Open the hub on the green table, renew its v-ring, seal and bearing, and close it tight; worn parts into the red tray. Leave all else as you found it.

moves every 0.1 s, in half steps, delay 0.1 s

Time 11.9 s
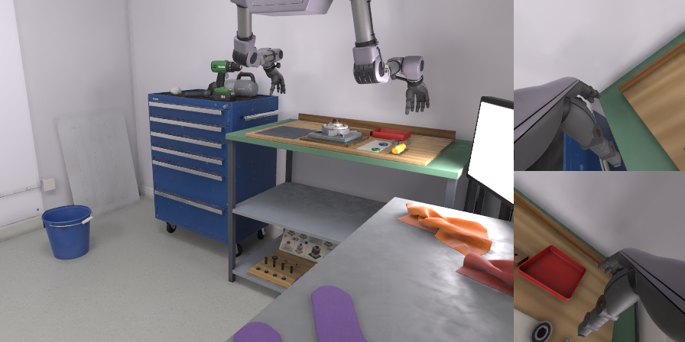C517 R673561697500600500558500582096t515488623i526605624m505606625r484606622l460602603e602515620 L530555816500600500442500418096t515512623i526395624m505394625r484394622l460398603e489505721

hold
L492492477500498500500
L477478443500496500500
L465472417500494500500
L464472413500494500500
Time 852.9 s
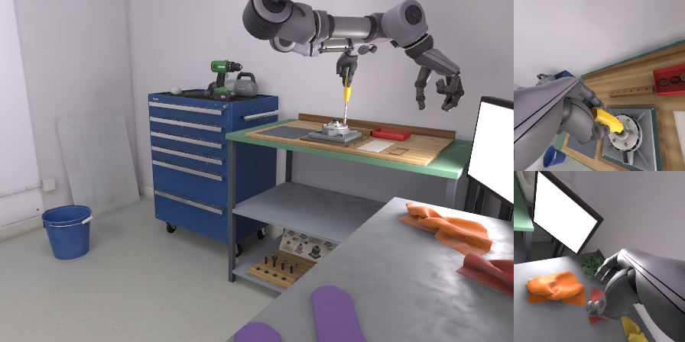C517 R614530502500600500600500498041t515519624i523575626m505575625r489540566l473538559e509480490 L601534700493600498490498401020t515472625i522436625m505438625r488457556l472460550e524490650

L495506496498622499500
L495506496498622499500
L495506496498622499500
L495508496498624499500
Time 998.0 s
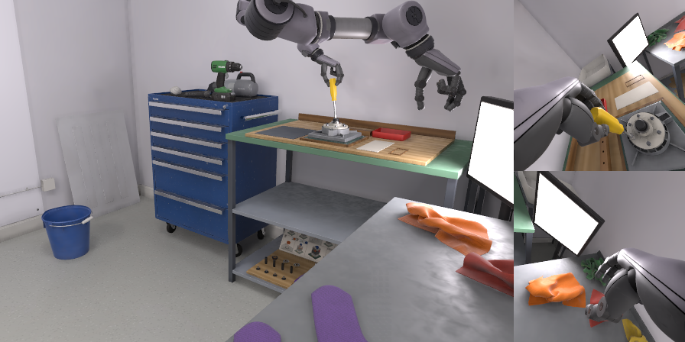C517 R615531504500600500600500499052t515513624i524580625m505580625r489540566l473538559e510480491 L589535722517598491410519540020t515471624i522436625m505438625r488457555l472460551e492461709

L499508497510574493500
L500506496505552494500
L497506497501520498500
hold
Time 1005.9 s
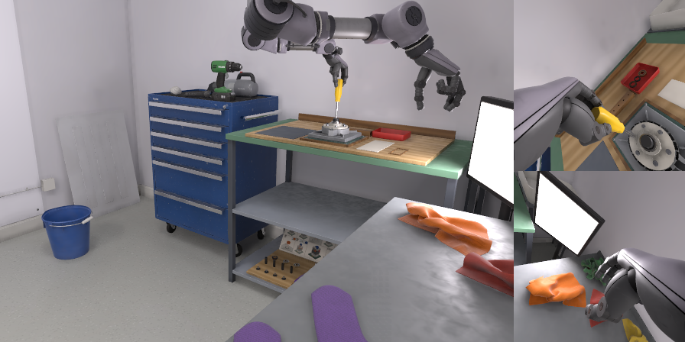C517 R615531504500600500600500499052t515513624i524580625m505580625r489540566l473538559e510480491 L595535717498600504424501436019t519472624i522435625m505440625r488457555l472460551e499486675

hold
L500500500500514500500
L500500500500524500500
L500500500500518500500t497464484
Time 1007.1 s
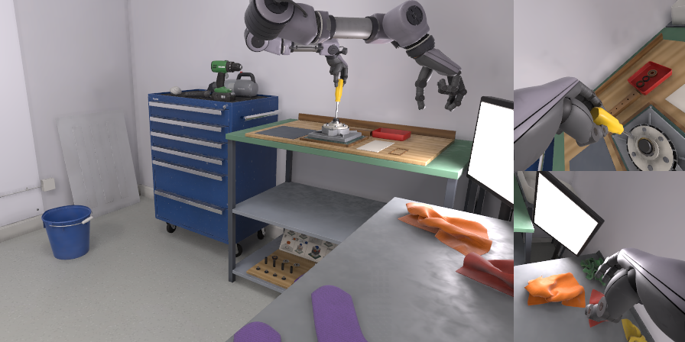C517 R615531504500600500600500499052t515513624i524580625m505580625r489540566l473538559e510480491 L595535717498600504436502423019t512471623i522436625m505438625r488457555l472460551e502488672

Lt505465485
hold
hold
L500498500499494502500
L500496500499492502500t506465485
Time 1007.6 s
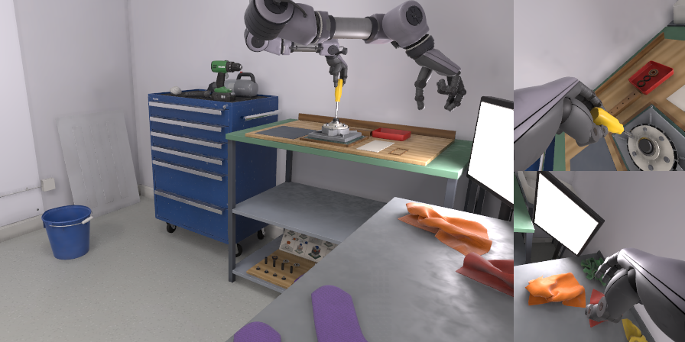C517 R615531504500600500600500499052t515513624i524580625m505580625r489540566l473538559e510480491 L595535717498600504437502423019t511471623i522436625m505438625r488457555l472460551e502488672

L502496501500502500500
L500494500500514500500
L500494500500510500500t507465485
L502494501500498500500
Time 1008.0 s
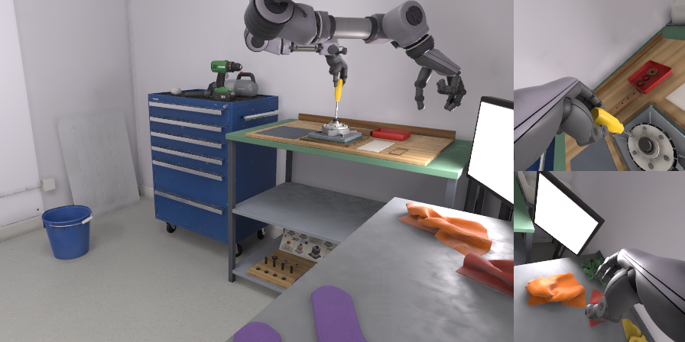C517 R615531504500600500600500499052t515513624i524580625m505580625r489540566l473538559e510480491 L594535717498600504435501424019t512471624i522436625m505439625r488457555l472460551e502488672

hold
hold
L501494503t507464484
hold
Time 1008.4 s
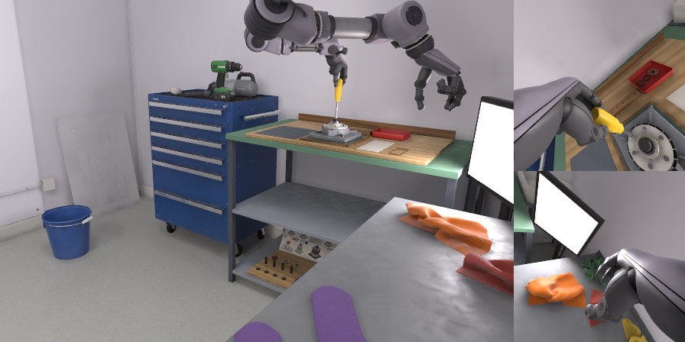C517 R615531504500600500600500499052t515513624i524580625m505580625r489540566l473538559e510480491 L595535717498600504436501423019t512471624i522436625m505439625r488457555l472460551e502488672

L502494501500498500500
L502496501500490500500
L500498500500484500500
L498500499499502502500
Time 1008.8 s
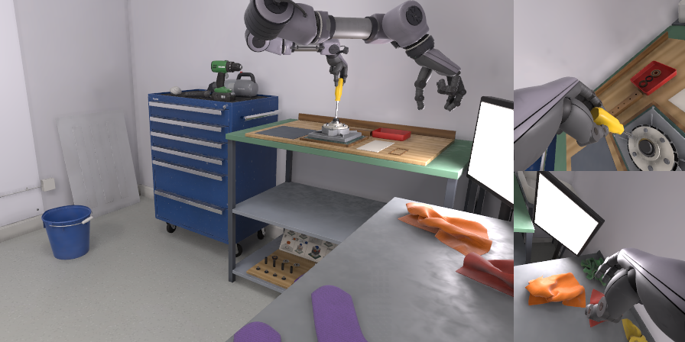C517 R615531504500600500600500499052t515513624i524580625m505580625r489540566l473538559e510480491 L595534718498600504440502420019t513471624i522436625m505439625r488457555l472460551e503488671

L498498499499520502500
L499498502500512500500t508464484
L500500500500494500500
hold
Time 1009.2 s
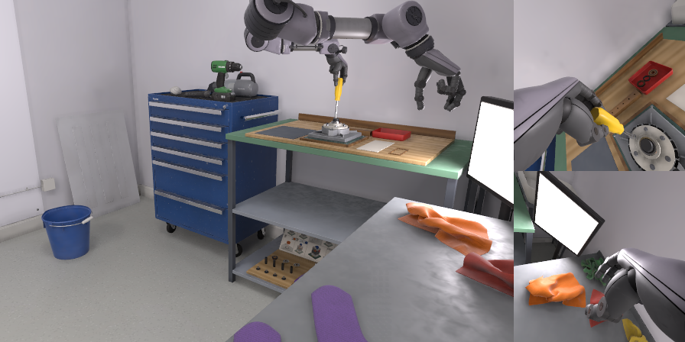C517 R615531504500600500600500499052t515513624i524580625m505580625r489540566l473538559e510480491 L595534718498600504436501423019t514472624i522436625m505439625r488457555l472460551e502488672

L500500500500500500500
L499498502500504500500
hold
hold
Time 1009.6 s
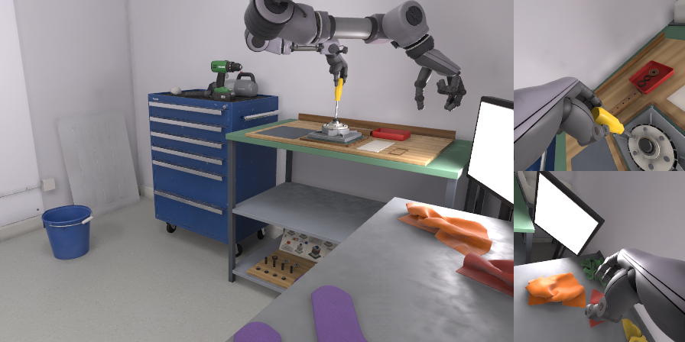C517 R615531504500600500600500499052t515513624i524580625m505580625r489540566l473538559e510480491 L595534718497600504436501423019t515472624i522436625m505439625r488457555l472460551e502488672

hold
L500488500
L505478498501496498500
L526484490501472498500
L548494478499446497500
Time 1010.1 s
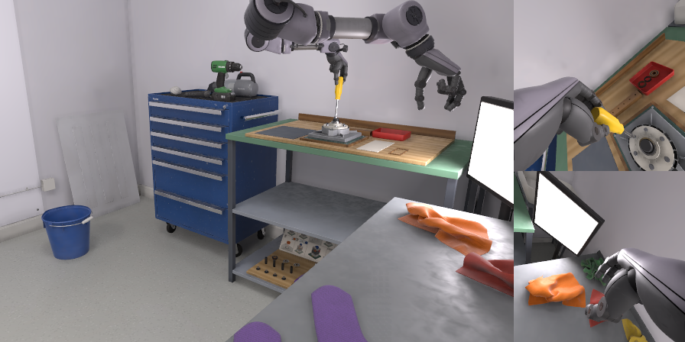C517 R615531504500600500600500499052t515513624i524580625m505580625r489540566l473538559e510480491 L595532717498600504437502422019t515472624i522436625m505439625r488457555l472460551e502488672

L551498455499432497500
L534500439500430500500
L506500430501430503500
L485500436501430503500
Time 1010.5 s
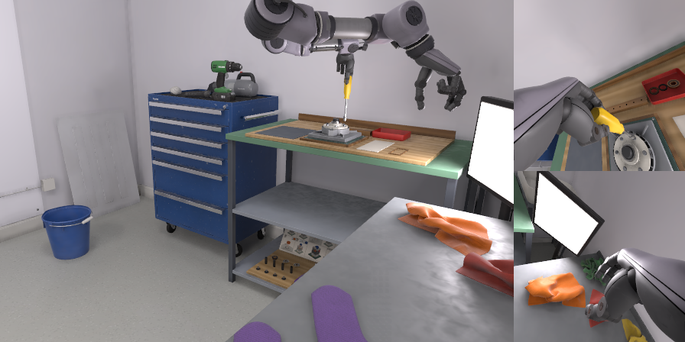C517 R615531504500600500600500499052t515513624i524580625m505580625r489540566l473538559e510480491 L604531709498600502477502403019t515472624i522436625m505439625r488457555l472460551e521490657

L483508459502430501500
L493514486502434501500
L500510500499458502500
L500504500499484502500
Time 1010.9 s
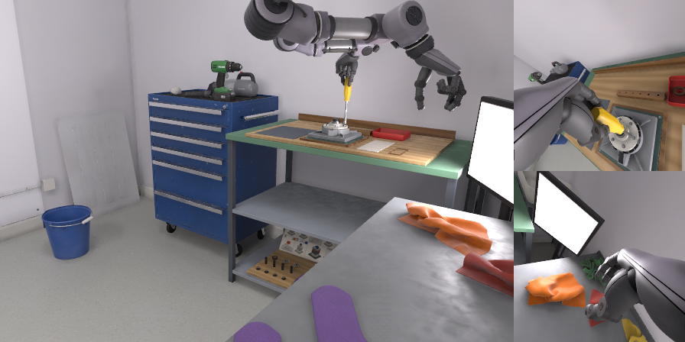C517 R615531504500600500600500499052t515513624i524580625m505580625r489540566l473538559e510480491 L601533700497600502526503404019t515472624i522436625m505439625r488457555l472460551e532488649

hold
hold
hold
L464504508495500482500
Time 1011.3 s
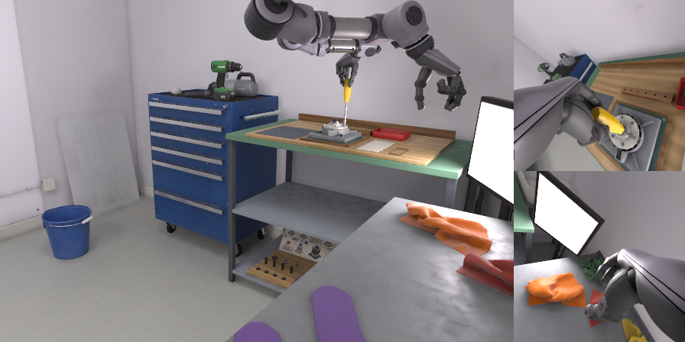C517 R615531504500600500600500499052t515513624i524580625m505580625r489540566l473538559e510480491 L601533700496600501533502406019t515472624i522436625m505439625r488457555l472460551e534488649

L433508511493500466500
L441510508496500474500
L482506501499502488500
L505502498502514496500t507463483
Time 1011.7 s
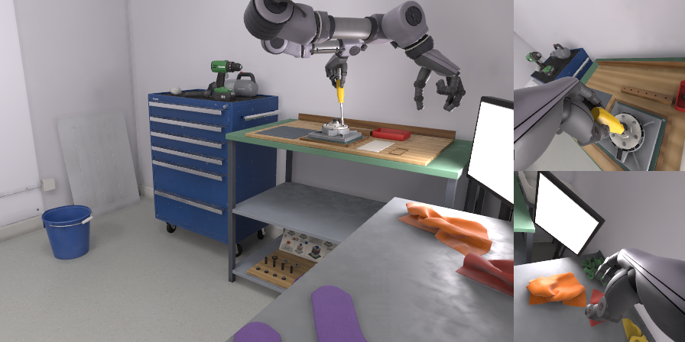C517 R614531504500600500600500499052t515513624i524580625m505580625r489540566l473538559e510480491 L592535702512599498533494406019t515472624i522436625m505440625r488457555l472460551e518491651

L503502499504526500500
L503502499506532501500
L505502498506532501500
L505502498504532500500
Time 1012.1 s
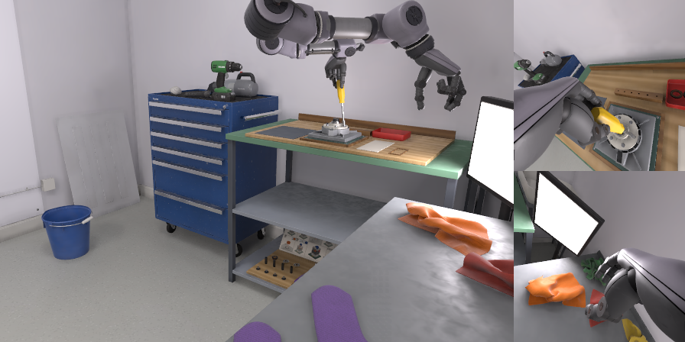C517 R615531504500600500600500499052t515513624i524580625m505580625r489540566l473538559e510480491 L593535702513599499518497402019t516472624i522436625m505440624r488457555l472460551e514492650

L503502497505538498500
L501504498511566496500
L499504497515590496500
L496504498512568497500m500514493
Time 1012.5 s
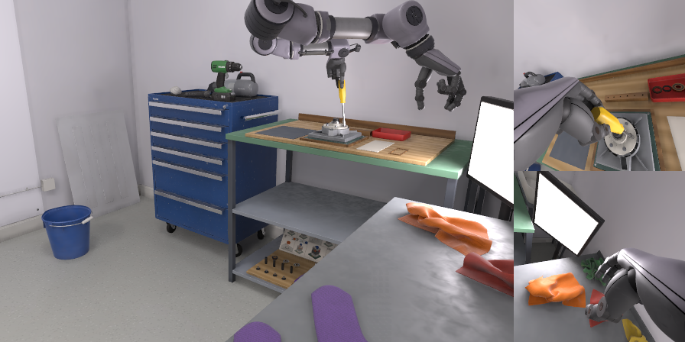C517 R615531504500600500600500499052t515513624i524580625m505580625r489540566l473538559e510480491 L594535701514599500485502401019t517472624i522436625m505440624r488457555l472460551e506492651

L501502498505526498500
Lt504464484i498523491
hold
L500502500499498502500
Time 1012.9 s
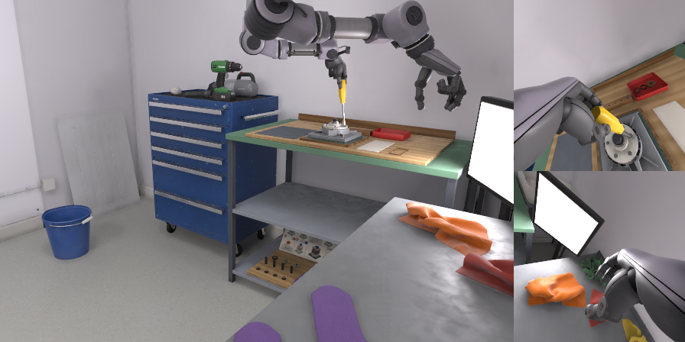C517 R615531504500600500600500499052t515513624i524580625m505580625r489540566l473538559e510480491 L594535701515599501456508411019t517471624i522435625m505440624r488457555l472460551e498492654

L513502500499492511500
L529502498501486518500
L538502493501490522500
L535504492503496523500
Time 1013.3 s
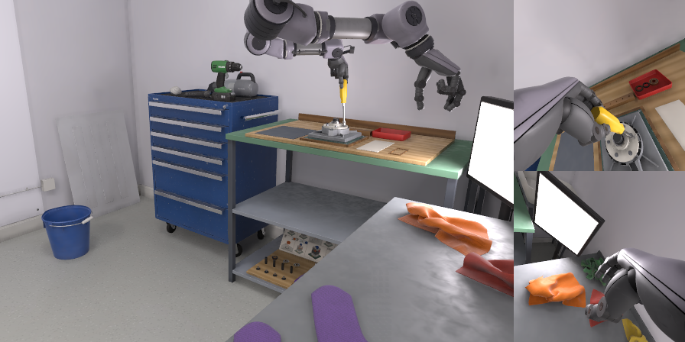C517 R615531504500600500600500499052t515513624i524580625m505580625r489540566l473538559e510480491 L597535701508600502460505408019t516471624i522435625m505440624r488457555l472460551e505492652

L520506494502498514500
L508506497
L498506499499500502500
hold
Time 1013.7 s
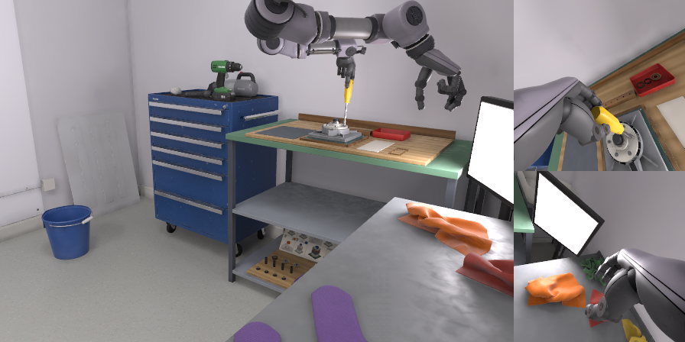C517 R615531504500600500600500499052t515513624i524580625m505580625r489540566l473538559e510480491 L602535700498600503462502408019t516471624i522435625m505440624r488457555l472460551e515492650

Lt503464484
hold
L498500499
L498494499500492500500
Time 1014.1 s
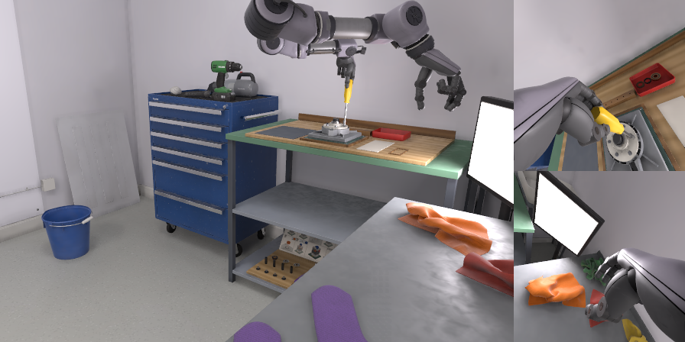C517 R615531504500600500600500499052t515513624i524580625m505580625r489540566l473538559e510480491 L602535700498600503461502408019t516471624i522435625m505440624r488457555l472460551e515492650

L498492499501456498500
L500494500503426497500
L503496499503442497500
hold
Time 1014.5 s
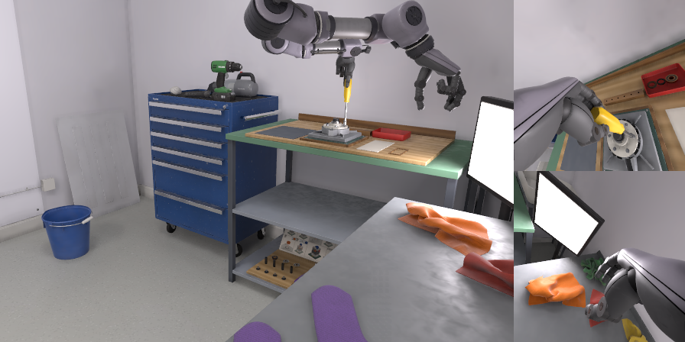C517 R615531504500600500600500499052t515513624i524580625m505580625r489540566l473538559e510480491 L601534700498600503489503401019t515471624i522435625m505439625r488457555l472460551e521491648

hold
hold
hold
L472504527488498488500
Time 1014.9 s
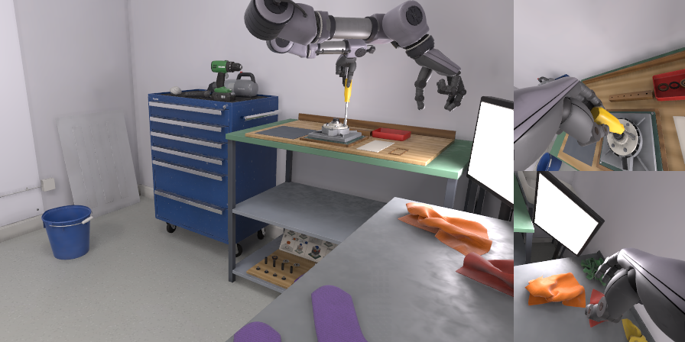C517 R615531504500600500600500499052t515513624i524580625m505580625r489540566l473538559e510480491 L601533700498600504499504400019t515471624i522435625m505439625r488457555l472460551e524491648

L448508547477500478500
L457508537483500484500
L486506511493502492500
L504504495499514497500
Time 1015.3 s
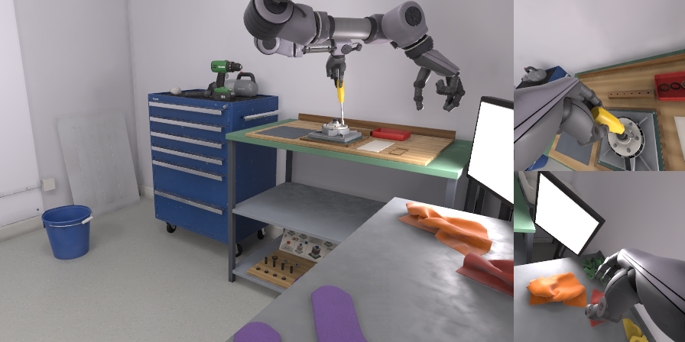C517 R615531504500600500600500499052t515513624i524580625m505580625r489540566l473538559e510480491 L594535706509599493499493400019t514471624i522435625m505439625r488457555l472460551e512491657

L501502498503526499500
L502502496505532498500
L504502495504532495500
L504502495504532495500
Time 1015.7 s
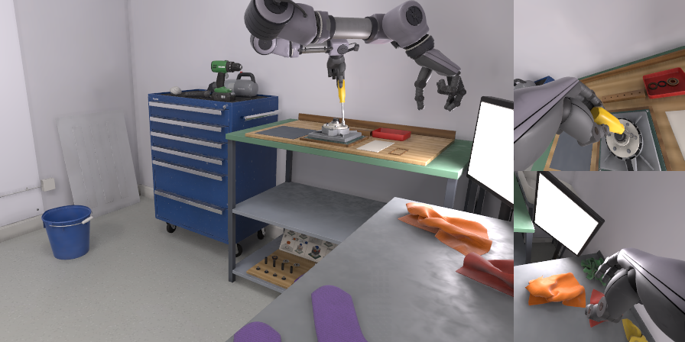C517 R615531504500600500600500499052t515513624i524580625m505580625r489540566l473538559e510480491 L595535706509599493480495402019t514471624i522435625m505439625r488457555l472460551e508491658

L502502495504534495500
L500504496504540495500
L499504497505544494500t506464484
L498504499502530495500
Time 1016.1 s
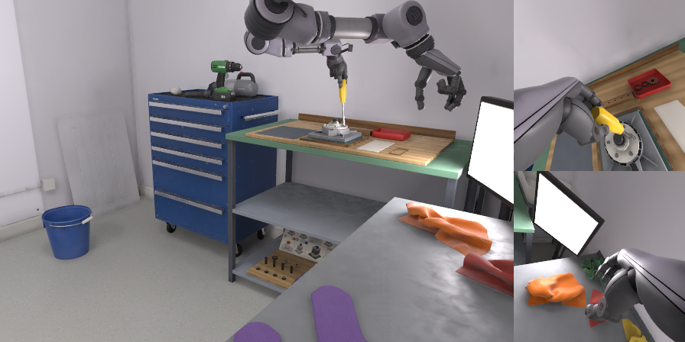C517 R615531504500600500600500499052t515513624i524580625m505580625r489540566l473538559e510480491 L596535705511599494454500411019t515471624i522435625m505439625r488457555l472460551e502491660

hold
L501504498500502500500
hold
hold
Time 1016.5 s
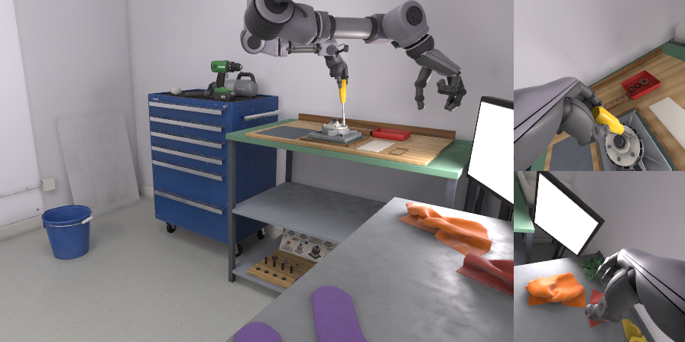C517 R615531504500600500600500499052t515513624i524580625m505580625r489540566l473538559e510480491 L596535705512599494446502416019t515471624i522435625m505439625r488457555l472460551e498490663

L499504497503534497500
L499504497508562493500
L496504500505548494500
hold
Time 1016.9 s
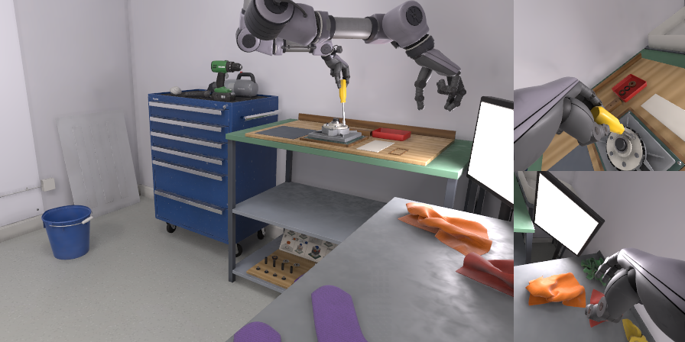C517 R615531504500600500600500499052t515513624i524580625m505580625r489540566l473538559e510480491 L596535705513599495426506433019t515471624i522435625m505440625r488457555l472460551e493488667

hold
hold
L511500494505492509500
L524500482510486516500
